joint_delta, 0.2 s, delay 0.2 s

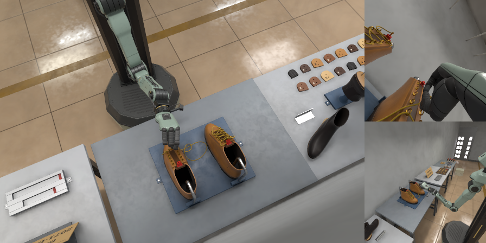R joints -16 14 114 -32 -33 12, 752 124 159, 87 -15 -46, 48 17 86, 0, tips 22 48 128, 25 63 131, 8 54 76, -14 52 67. Torso joints 460. Camera 1082 100 1236, -38 8 -92, 23 97 -2

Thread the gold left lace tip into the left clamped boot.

R557507538776401370501t500505498i502493495m500500500r500500500
